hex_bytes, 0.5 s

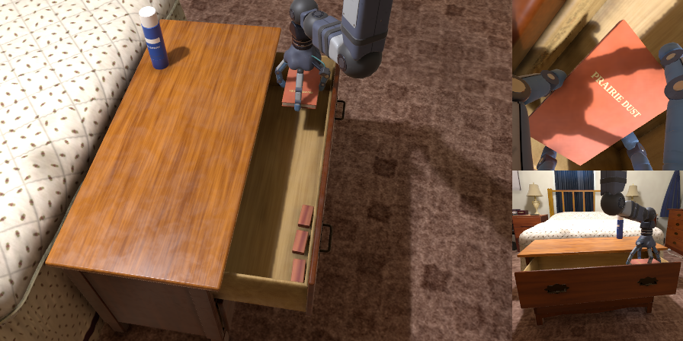R 81 1019 1083, 0 100 0, -98 0 18, 90, tips 0 -55 147, 91 0 145, 0 51 146, -91 0 145. Base. Camera 1158, -4 80 60, 100 5 0

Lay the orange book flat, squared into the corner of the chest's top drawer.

804844AC58008008007F7800800800800800800800800800800800800800800800
